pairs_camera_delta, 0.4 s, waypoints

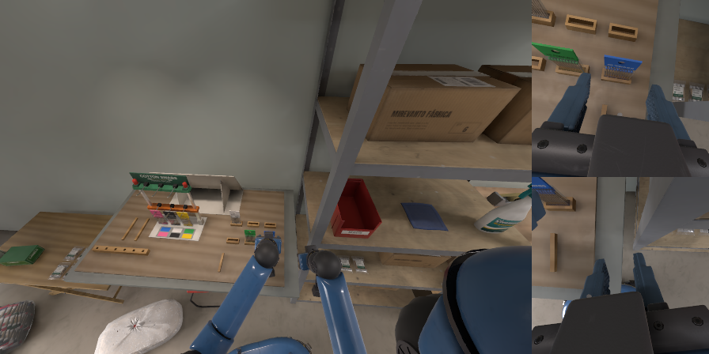R 154 313 734, -7 31 95, 99 -11 10, 31. L 13 264 798, 5 11 99, 100 5 -5, 68. Base. Head -12 44. Camera 1673, 0 -72 -69

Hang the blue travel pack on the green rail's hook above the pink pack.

R: position x=-1 y=+0 z=+0 rotation rx=+0.0 ry=+0.0 rz=-0.1 | L: position x=+2 y=+9 z=+70 rotation rx=-0.1 ry=+0.2 rz=+0.0 | base forward=+0 left=+0 turn_left=+0.0
